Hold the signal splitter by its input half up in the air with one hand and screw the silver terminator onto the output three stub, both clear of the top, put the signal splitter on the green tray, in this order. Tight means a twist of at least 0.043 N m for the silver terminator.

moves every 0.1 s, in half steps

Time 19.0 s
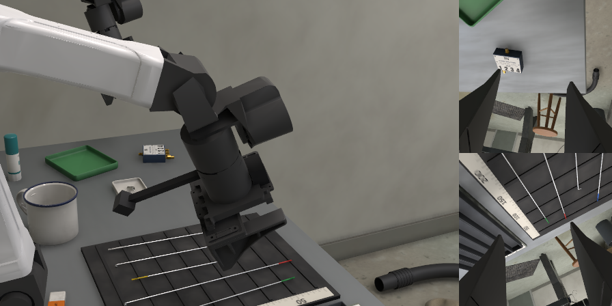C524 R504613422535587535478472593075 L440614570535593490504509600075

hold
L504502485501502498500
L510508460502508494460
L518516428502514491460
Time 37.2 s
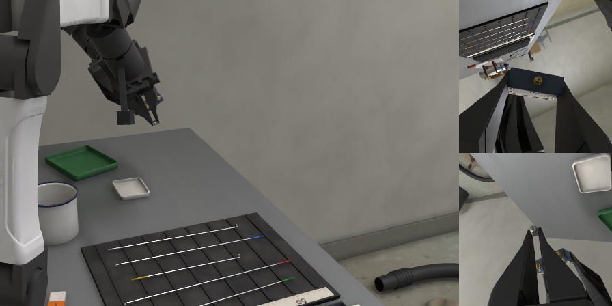C524 R472596499527579555408539490008 L466600524567545440574447542055

R519440479502436471500 L502484474
R509456502502446474500 L502486484
R499476524503460480500
R496494535 L505486496
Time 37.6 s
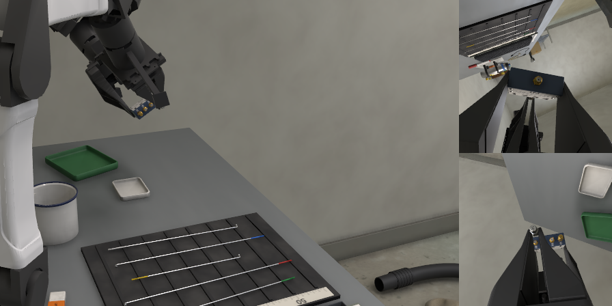C524 R474588499519575564425553460008 L466600521566545440574447542055

R495502536
R492504530 L505486496
R494502521
hold
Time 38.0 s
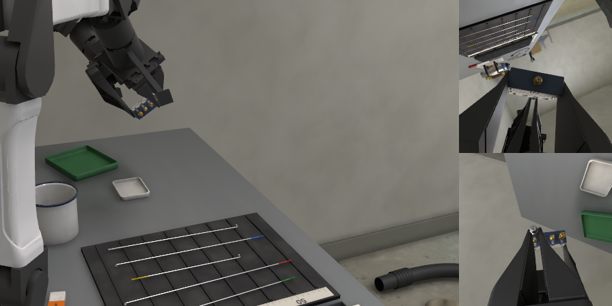C524 R473589502518574564427554458008 L466600521566545440574447542055

hold
R494500521502502501500
R488506531503502502500
R483510535502504504500
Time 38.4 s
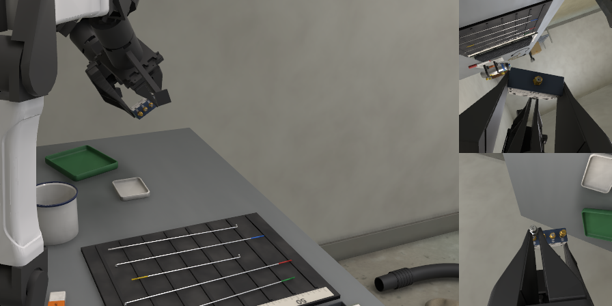C524 R471590505517574565426553459008 L466600521566545440574447542055

R483512535502504504500
R486508535502504504500
R488506531
R492504527502502501500
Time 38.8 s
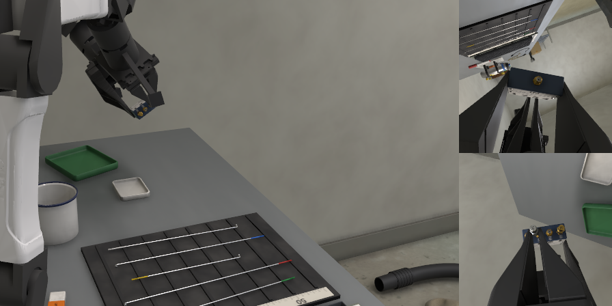C524 R469592510516575565424551460008 L466600521566545440574447542055

R494504521
hold
hold
hold
R500500510503504500500
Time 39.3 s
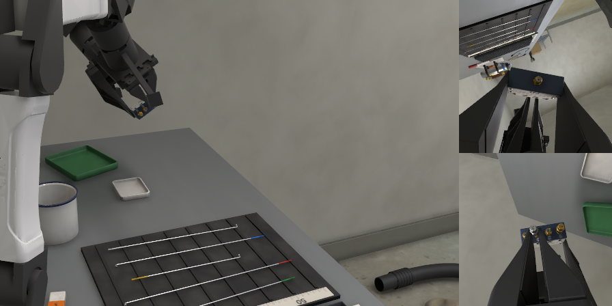C524 R468592511516575564424551460008 L466600521566545440574447542055

R499502512503506500500
R499504514502506501500
R499504514502504501500
hold
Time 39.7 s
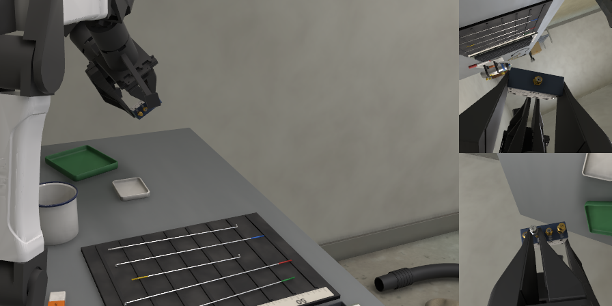C524 R468593512517575564422550462008 L466600521566545440574447542055

R498500509
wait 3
R499502512
R497506513
R496506515
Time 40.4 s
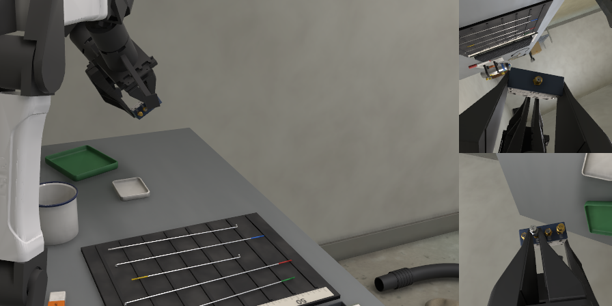C524 R468593512517575564422550462008 L466600521566545440574447542055

R499502514503500500500
R497502513503500500500
R495504516
R493504525504500498500
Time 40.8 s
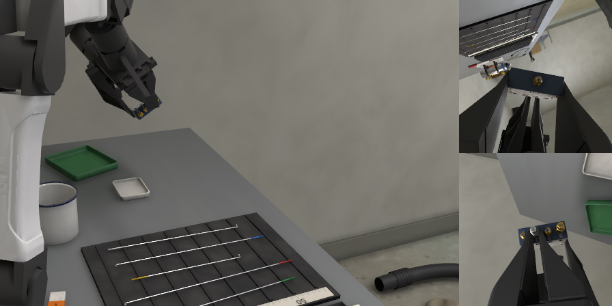C524 R468593513517574565422551463008 L466600521566545440574448543055

R492506534
R488508541
R486510545
R483510542
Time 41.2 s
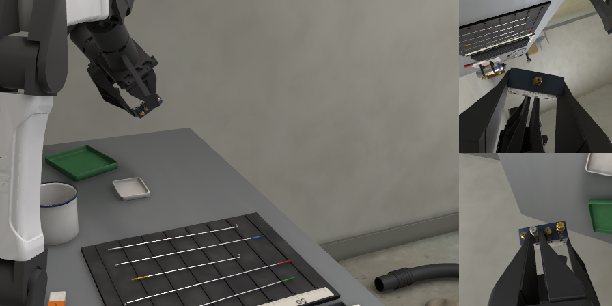C524 R468593515518574564422551464008 L466600523568545442573449546055

R481512541
hold
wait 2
R485510523
R487508513
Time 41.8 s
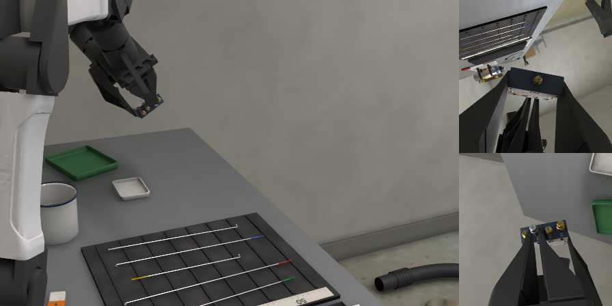C524 R468593516520574564422552465008 L466600524569546444572449546055

R492506501
R495506494
R498504486
R499502484
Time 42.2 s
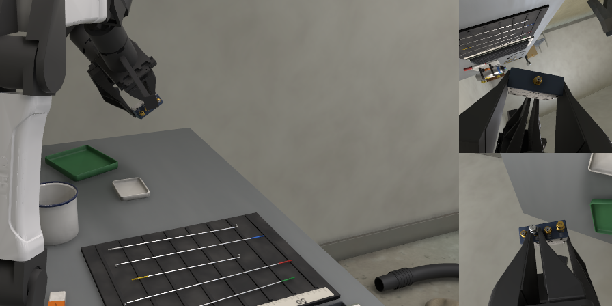C524 R468593514519573566422552465008 L466600523568546443573448545055

R501500483
R502498484
R501500486499498502500
R500500490
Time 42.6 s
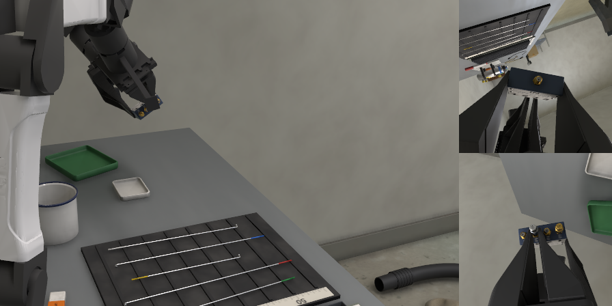C524 R469593513518573566423552464008 L466600522568546442573448544055

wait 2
R501494496502496501500
R502492501503494500500
R502492501503494500500
R500492503504494501500
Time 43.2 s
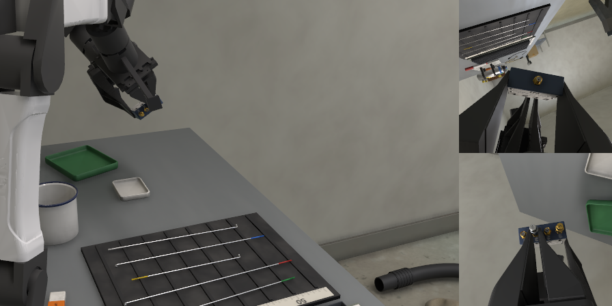C524 R469593513516573567424552462008 L466600522568546442573448544055

R500492503506492505500
R498492506507492508500
R497494510505494506500
R494496518
